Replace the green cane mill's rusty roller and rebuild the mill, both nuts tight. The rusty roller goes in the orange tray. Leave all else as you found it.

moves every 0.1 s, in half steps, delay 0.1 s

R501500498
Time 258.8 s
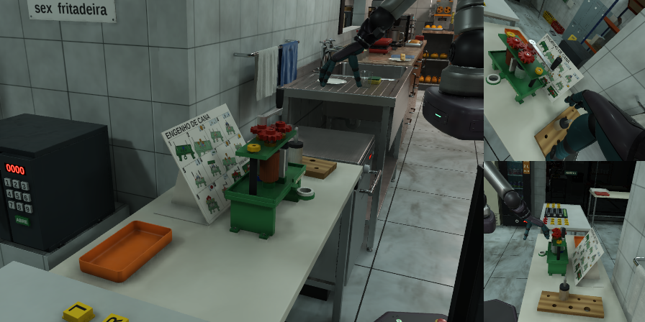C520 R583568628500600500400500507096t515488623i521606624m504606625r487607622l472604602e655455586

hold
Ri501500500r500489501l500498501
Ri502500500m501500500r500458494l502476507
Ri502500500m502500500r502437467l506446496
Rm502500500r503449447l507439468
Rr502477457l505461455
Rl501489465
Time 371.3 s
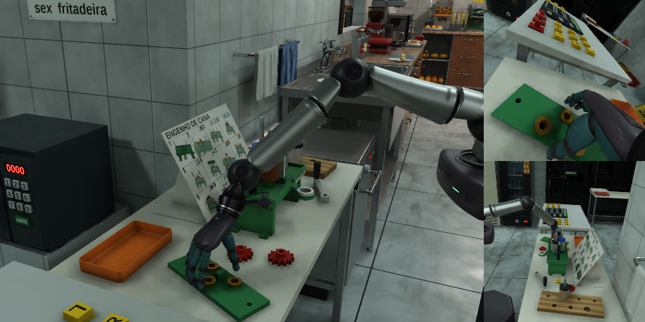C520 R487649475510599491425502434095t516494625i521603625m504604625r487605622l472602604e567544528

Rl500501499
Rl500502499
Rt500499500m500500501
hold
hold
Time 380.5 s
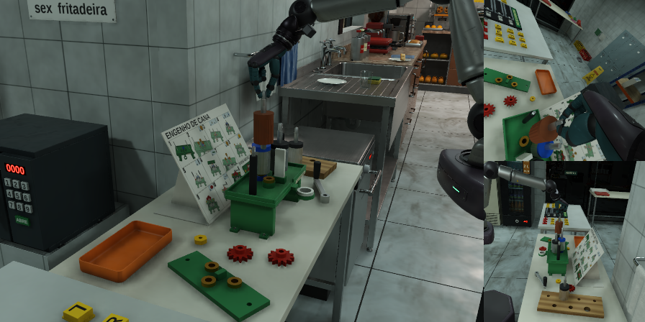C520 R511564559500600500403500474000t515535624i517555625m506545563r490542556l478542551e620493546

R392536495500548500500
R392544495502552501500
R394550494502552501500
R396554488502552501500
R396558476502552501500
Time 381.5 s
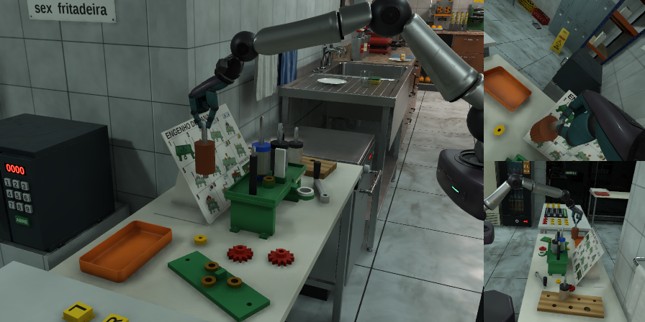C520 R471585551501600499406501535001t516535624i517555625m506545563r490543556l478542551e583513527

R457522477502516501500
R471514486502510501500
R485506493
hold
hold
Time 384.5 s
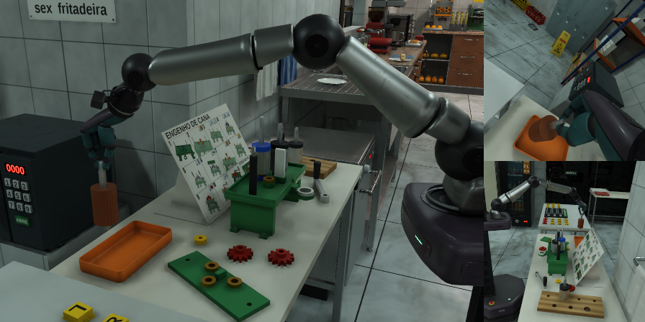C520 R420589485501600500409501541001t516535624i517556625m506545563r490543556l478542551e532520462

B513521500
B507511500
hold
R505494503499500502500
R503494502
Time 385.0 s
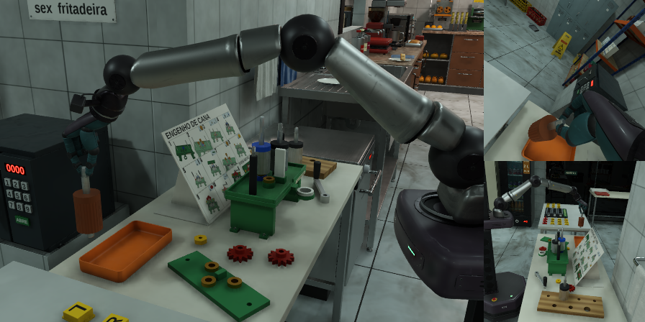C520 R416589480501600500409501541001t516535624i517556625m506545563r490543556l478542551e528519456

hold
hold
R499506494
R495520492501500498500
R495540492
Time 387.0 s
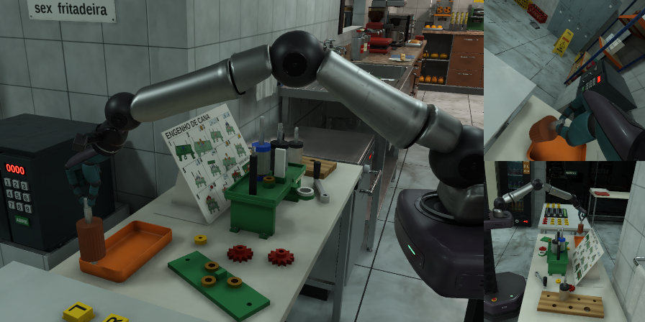C520 R415607480501600500409501541001t516535624i517556625m506545563r490543556l478542551e524526455

R518494542
R519494548
R519492548
R516492546
R514494538
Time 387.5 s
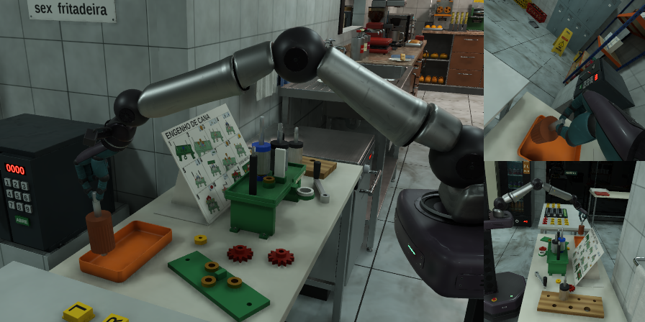C520 R418607488501600500409501542001t516535624i517556625m506545563r490543556l478542551e526525460

R512496526
R509502515
R506510506
R503524502
R502536501
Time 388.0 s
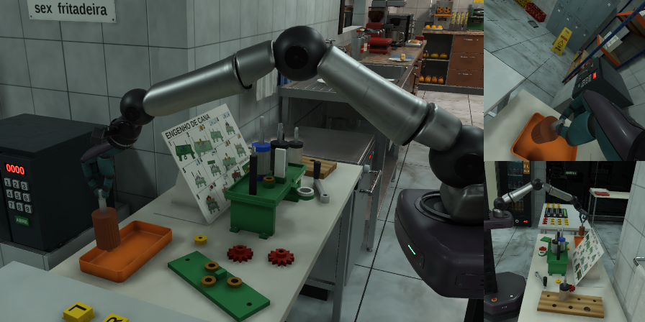C520 R419609492501600500409501541001t516535624i517556625m506545563r490543556l478542551e526525463

R503544499
R503544499
R504540500
R505530503
R511518519
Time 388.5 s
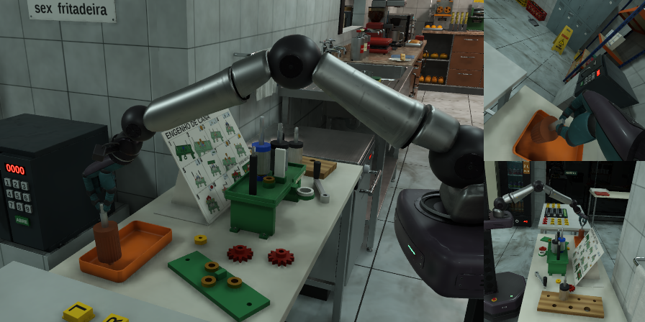C520 R419618492501600500409501541001t516535624i517556625m506545563r490543556l478542551e524529463

R519508536
R530504557
R536510570
R538520577
R540530583
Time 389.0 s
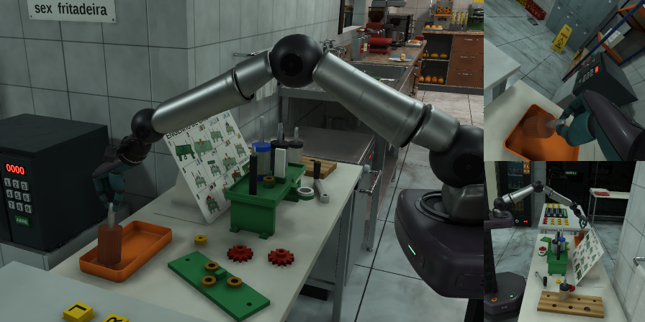C520 R424620502501600500409501541000t517535624i517556625m506545563r490543556l478542551e526529469

R541540584
R541550581
R539554575
R537556569
R533556564
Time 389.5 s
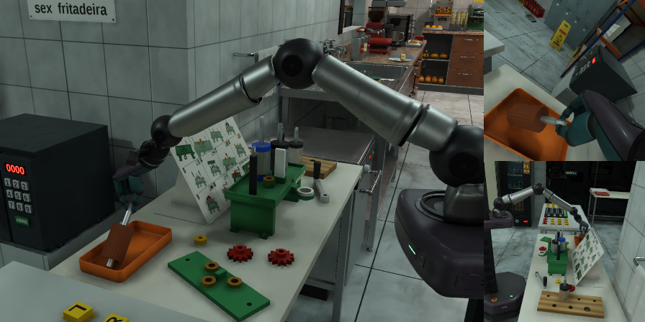C520 R431629517501600500409501542000t517535624i517555625m506545563r490543556l478542551e528533480

R530558557
R525562550t502527489
R523562541
R517558532
R514554526
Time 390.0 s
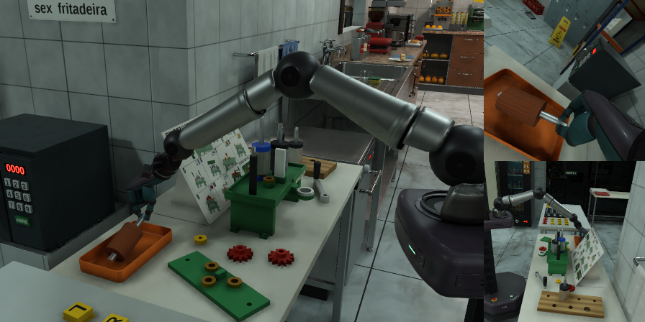C520 R436641527501600500409501541001t517535624i517555625m506545563r490543556l478542551e529540488

R511548519
R510542514
R506532509
R507522504
R503512502
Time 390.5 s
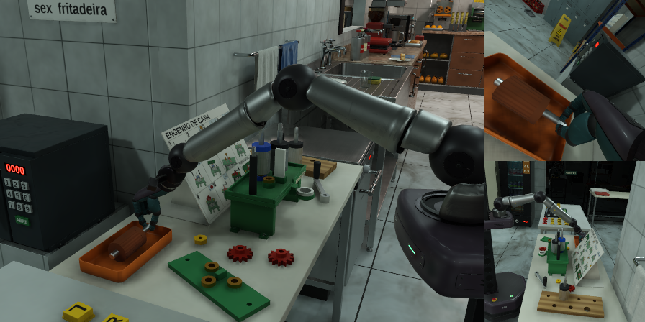C520 R437650529501600500409501541001t517535624i517555625m506545563r490543556l478542551e529546491

hold
hold
hold
Rt501514495i502486494
R503498499t500501500i500499500
R503492499t500498500i500502500
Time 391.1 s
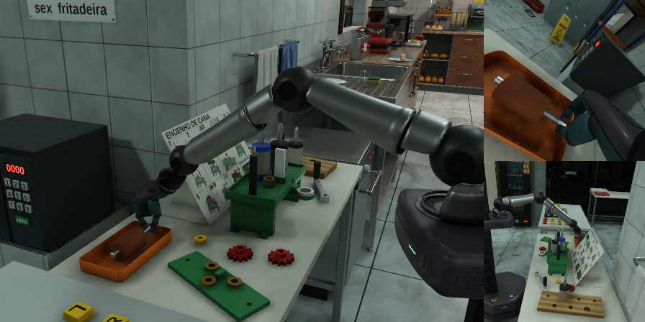C520 R437650530501600500409501541001t517534624i516556625m506545563r490543556l478542551e529547491

R503486499t500496500i500504500
R501474498t499492499i499511499m500500502r500499502l500499501
R501464498t499492500m500498506r500498504l500500503
R501464498t499496500i499507500m500499504r500499503l500499504
R501472498t499500500m500499506r500499506l501497504
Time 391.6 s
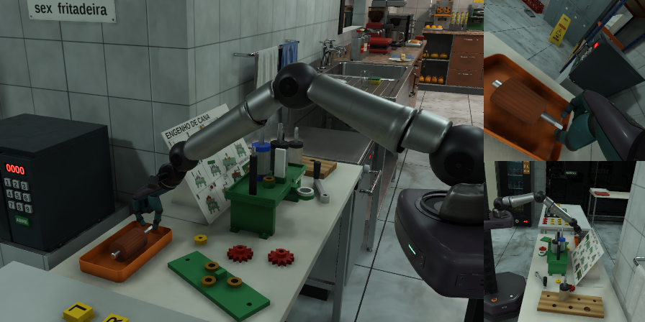C520 R437646530501600500409501541015t516525624i516567625m506544567r490541559l478541554e530544490

R501482498m500500505l501498505
Rm500500505r500499505
Rr500500502
Rm500500502r500500502l500500501
R503498499l500500501
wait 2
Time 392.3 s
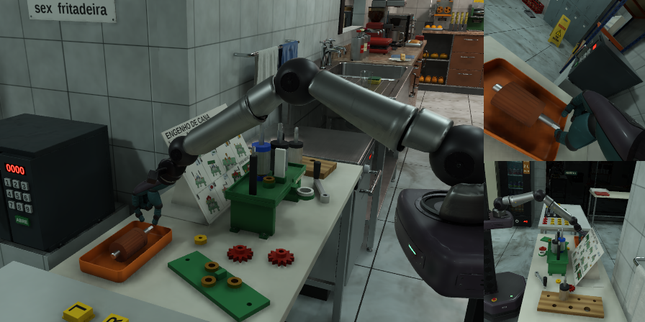C520 R437644530501600500409501541014t515526624i515568625m507543574r490540566l478539559e530542490

Rt500496501i500505501m499500504
Rt499485502i501517502m499504521
Rt500472501i504528501m498525543
Rt500468498i504530498m499549545
Rt501476497i506519498m500559528
Rt500487497i505511497m502537507
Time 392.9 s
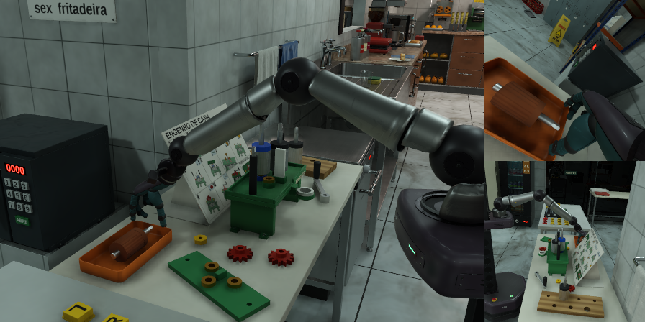C520 R437644530501600500409501541087t515492624i520602625m505588626r490540566l478539559e530542490

Ri504504499m502518500
hold
hold
R503496499t500502501i500499501m500499500
R509492501t500510502i500489501m500489500
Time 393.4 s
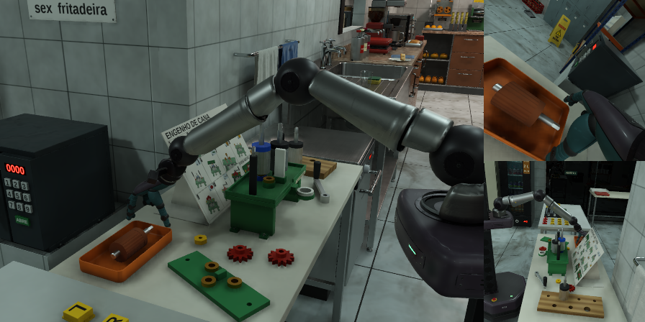C520 R437644530501600500409501541096t515488623i524606624m506606626r490540566l478539559e530542490

R518482505i500493501
R540468509t500506501i500495500m500496500
R560450515502500501500i500498500m500498500
R581430519503500502500
R599418521504500500500
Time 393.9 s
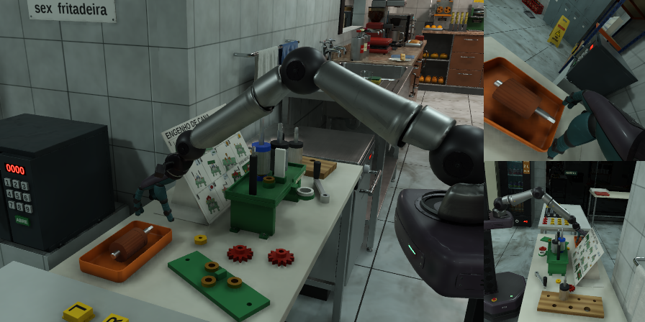C520 R445638532500600501409500542083t515497625i524595626m506596626r490540566l478539559e535533492

R608410524506500502500t500500499
R612408529507500500500i500499500m500499500
R610410540507500500500t500510502i500494501m500494500r500500498l501500499
R607414555507500500500t500504501i500498500m500498500r500499500l501500500
R596422576507500500500t500512501i500494501m500494500r500500498l500500498
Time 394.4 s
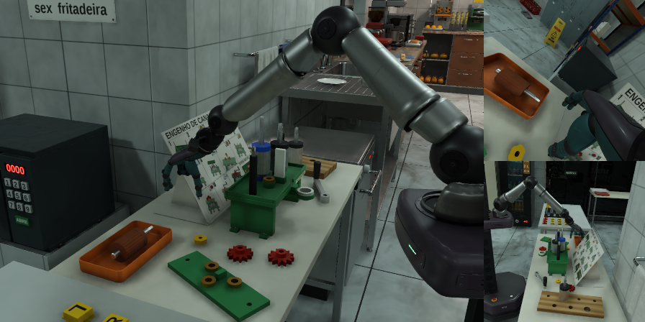C520 R465621538500600506409497542074t515502626i524591626m506592626r490540565l479539559e552514494

R586430596507500500500t500497500i500502500m500501500r500500501l500500501
R572440610509498501500t500504500i500498500m500498500r500501499l500500499
R562450621509498501500t500493498i500505499m500505500r500500501l500500501
R557456629508498503500r500500501
R555462633508500503500
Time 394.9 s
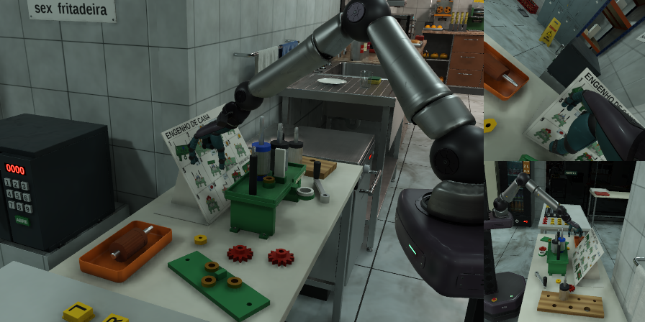C520 R478611556499599511409495541074t515503625i524592626m506593626r490540565l479539559e565511501

R557466634508500503500
R560468632508500503500
R568472627509500501500
R577476621
R580482604506500502500
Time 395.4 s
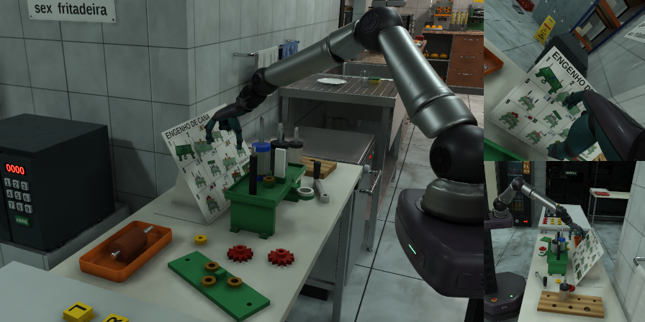C520 R489605582498599516409492540081t515499624i524595625m506595626r490540566l478539559e576517512

R580488587e561534539
R565494561504500500500e551526528
R551496540e537518519
R530498519e522510510
R516498508502500501500e511504505
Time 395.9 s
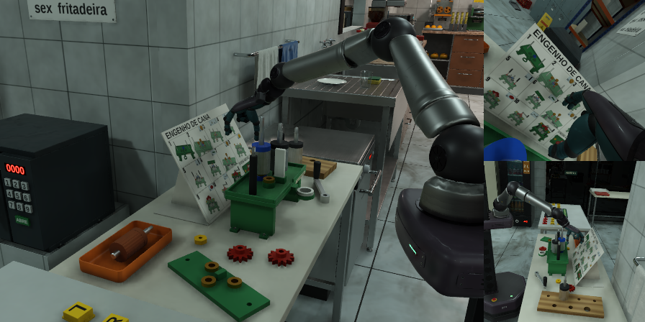C520 R502603597498598518409491540081t515499624i524595625m506595626r490540566l478539559e587523519

hold
hold
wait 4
R500498496
hold
hold
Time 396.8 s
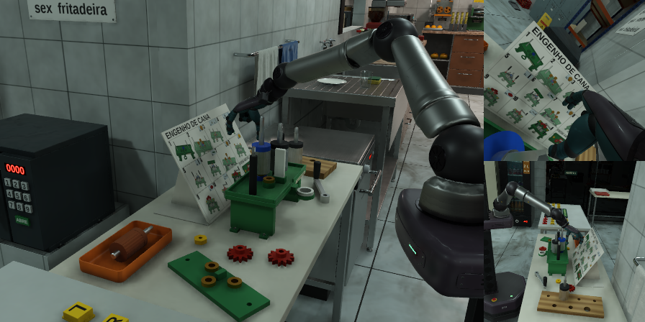C520 R503603597497598518409490540081t515499624i524595625m506595626r490540566l478539559e587523519

hold
hold
B498497500
B494491500
B488482501
B482472501
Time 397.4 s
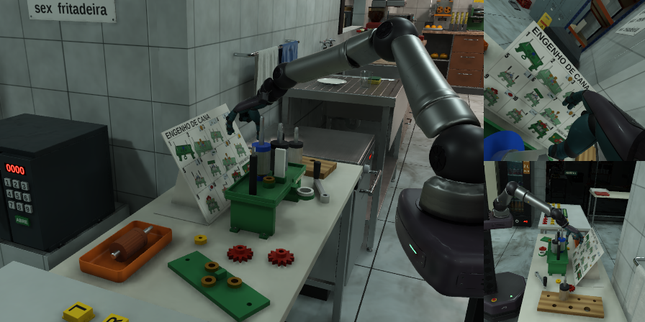C520 R503603598498598519409490540081t515499624i524595625m506595626r490540566l478539559e588523520

B476462501
B471454501
B466448502
B464445502
B462442502
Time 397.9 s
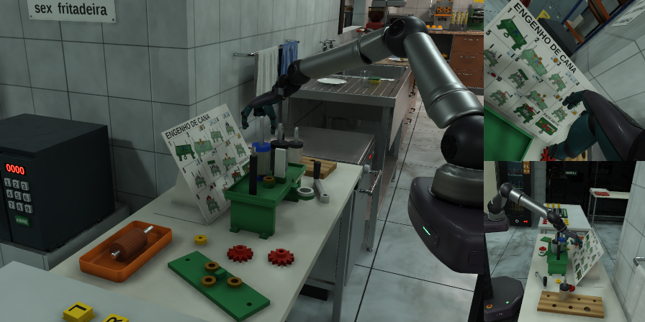C520 R519603619497598519409490539081t515499624i524595625m506595626r490540566l478539559e606523544

B462441502
B462441502
B464444502
B467449502
B471455501
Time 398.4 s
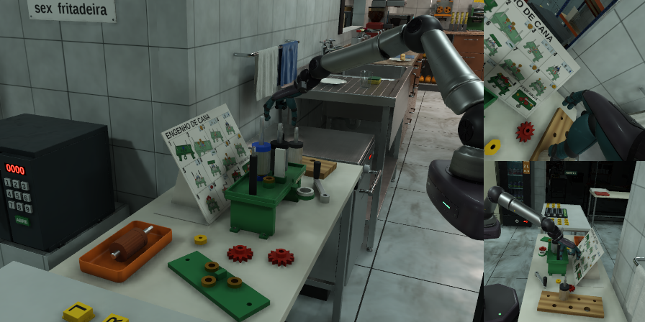C520 R539603647497598518408490539081t515499624i524595625m506595626r490540566l478539559e626523572

B475463501
B481471501
B487480501
B494490500
hold
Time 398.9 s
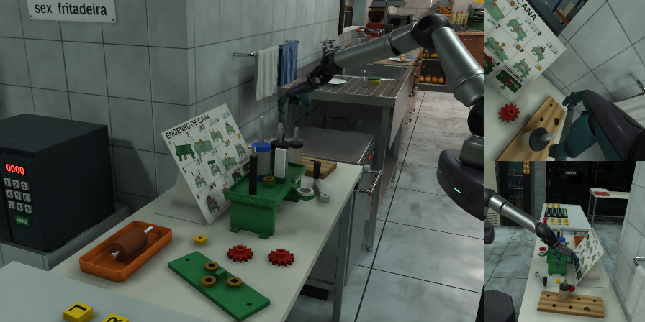C520 R549603661497598518408490538081t515499624i524595625m506595626r490540566l478539559e635523584

hold
hold
hold
hold
hold
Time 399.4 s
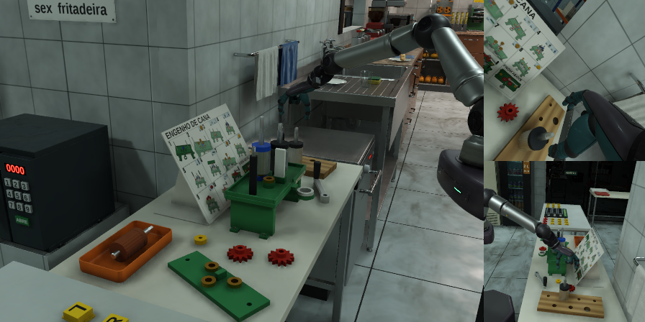C520 R549603662497598518408490538081t515499624i524595625m506595626r490540566l478539559e635523585

hold
R519506507500502500500
R534516514
R535534516500504500500
R524548511
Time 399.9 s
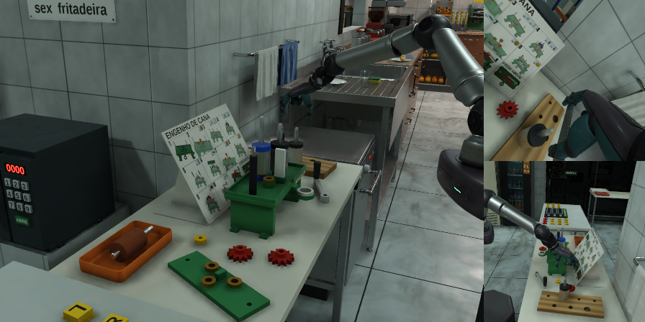C520 R553605664497598518409490539081t515499624i524595625m506595626r490540566l478539559e637524586

R511560502
R506564499
R504566498
R504564498
R501554498
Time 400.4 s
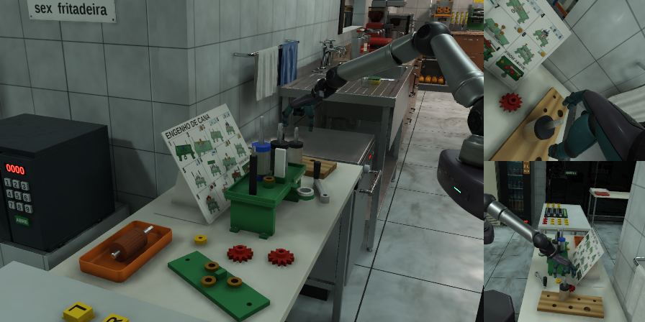C520 R554617664498598518409490540081t515499624i524595625m506595626r490540566l478539559e637530589

R501542498
R501524498
hold
hold
hold
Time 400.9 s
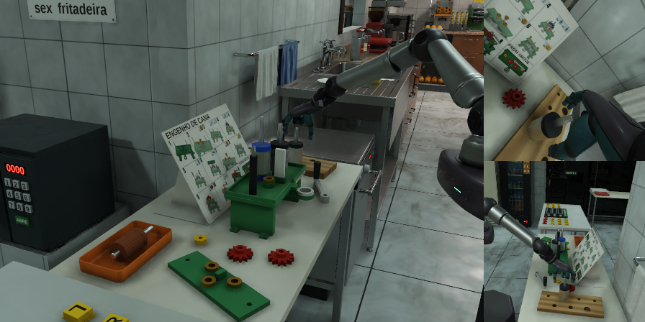C520 R554623664498598518409490540081t515499624i524595625m506595626r490540566l478539559e637533590

hold
hold
hold
R499498497
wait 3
R501504498t500506500i500495500m500495500
R500512500
R498522499500502500500t500506500i500495500m500495500
R497530501500504500500t500506500i500495500m500495500
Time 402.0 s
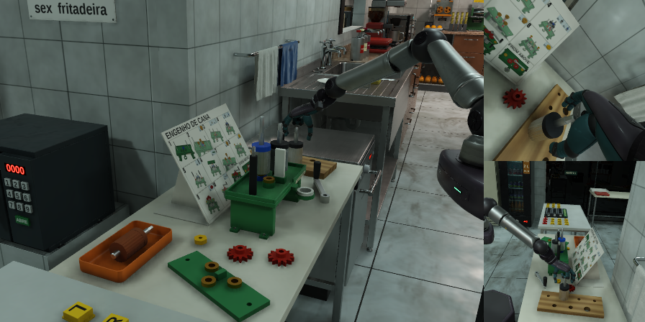C520 R554624664498598518409490540072t515504624i524590625m506591626r490540566l478539559e636534591

R497536501t500506500i500495500m500495500
R497538501501504503500t500505500i500495500m500495500
R499534502502504501500t500505500i500495500m500495500
R499528502t500505500i500495500m500495500
R498516499500502500500t500504500i500495500m500495500
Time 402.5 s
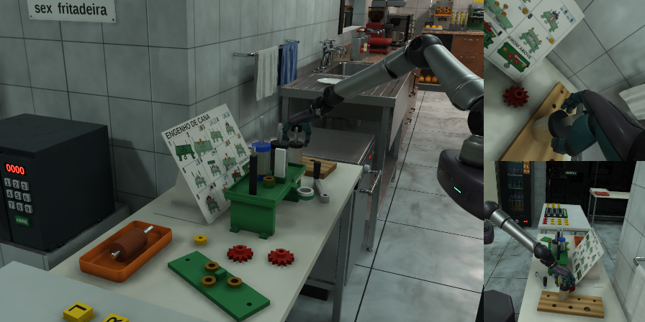C520 R553632665498598519410490543055t515512624i524582625m506582626r490540566l478539559e634538592

Rt500504500i500495500m500495500
Rt500499500i500495500m500500499
Rt501500500i500499500m500499499
Rt501513498i499495499m500493498r500500499l501500499
Rt502527495i499489498m500486497r500500497l501500497
R503496499t503535491i499484497m500482496
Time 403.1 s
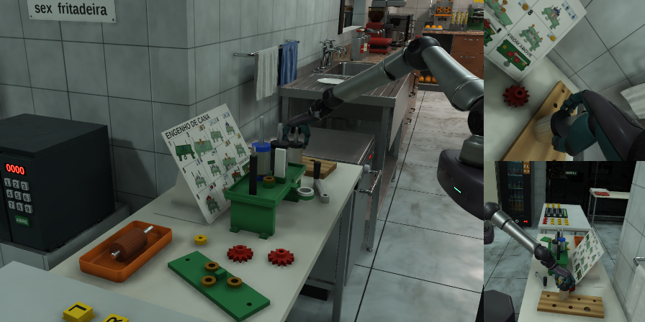C520 R553633665498598518410490543049t515515624i523578625m506580625r490540565l479539558e634539592

R503492499i499484497r500500497l501500497
R501484498t502534491i498483497m500481495r500500497l501500498
R501476498l500500498
R501462498r500500497l500500498
R501448498
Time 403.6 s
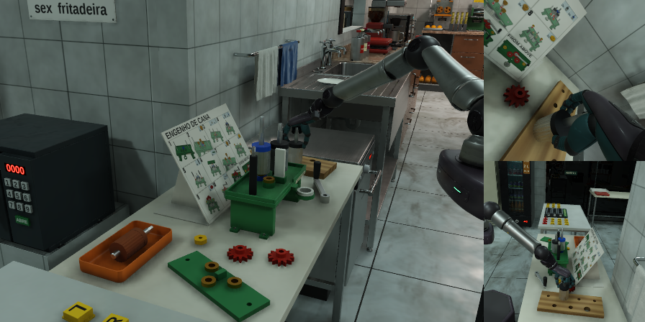C520 R553631665498598518410490543047t515515624i524577625m507579625r491540560l479539554e634538592

R501440498t502535490r500500497l500501498
R500436496
R501430484502498501500
R500426467500494500500r499501499l500501499
R498422432500492500500
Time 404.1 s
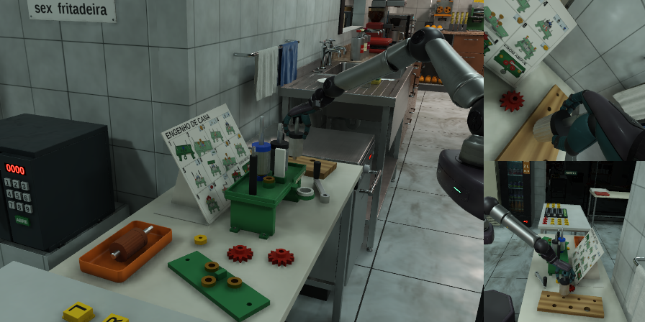C520 R552620663497598519410490542047t516515624i524577625m507579625r490540558l479540552e635530589

R496422402500490500500
R495424378500488500500r500501499l500501499
R497430365500488500500
R497434360500488500500
R499436357500488500500r500502499
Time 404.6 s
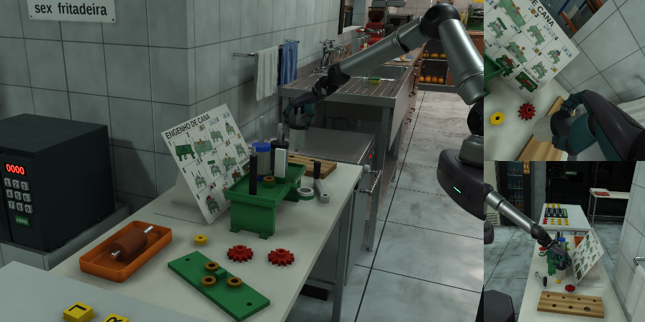C520 R551607642496598519407490535047t516515624i524577625m507579625r490542556l478542551e639513578

R500436355498486499500
R502436356498486499500
R502436356498486499500
R504436357500486500500
R502434356500486500500
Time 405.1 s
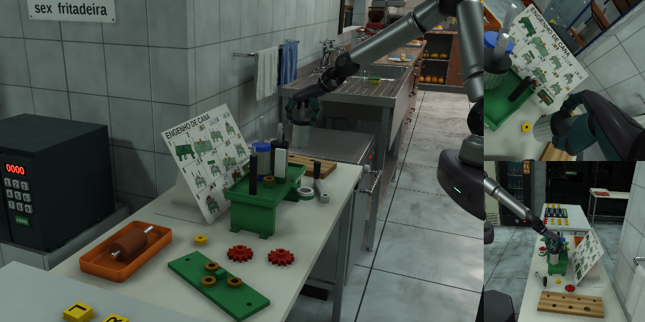C520 R551597618495598518405490528047t516515624i524577625m507579625r490543556l478542551e642500566

R501434358498484499500
R496432359498484499500
R488432359498484499500
R480432361500484500500
R470434362500486500500
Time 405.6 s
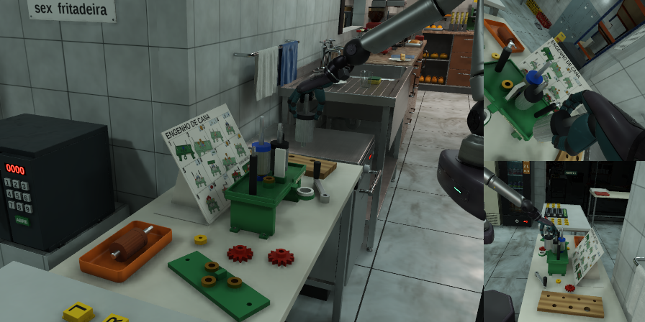C520 R549584588493598517402490517047t516515624i524577625m507579625r490543556l478542551e647487545

R456438365500486500500
R441446369498486499500
R423462384498486499500
R409480401498486499500
R401500424500488500500
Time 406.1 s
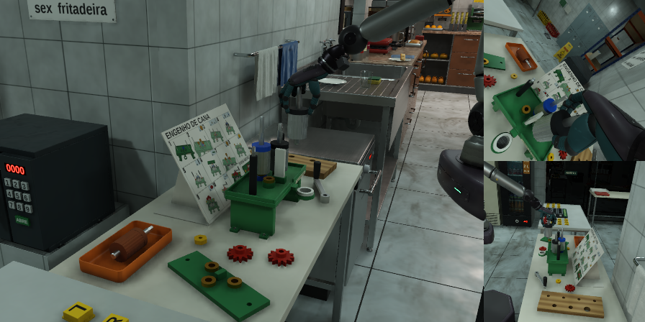C520 R537575564492598516401491508047t516515624i524577625m507579625r490543556l478542551e642484534

R403516447
R422522469502494501500
R444518483
R469510492
hold
